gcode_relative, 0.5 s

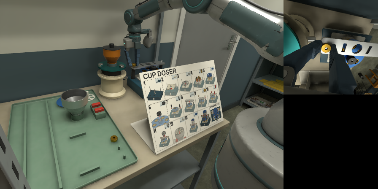R 764 76 160, -2 -11 -99, -14 -98 11, 27. Base. Camera -3 557 483, 70 -50 -50, -54 -84 8

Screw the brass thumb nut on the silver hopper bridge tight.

G91 G1 X-6.3 Y2.3 Z-0.3 A0.0 B-0.3 C-31.1 S0.0
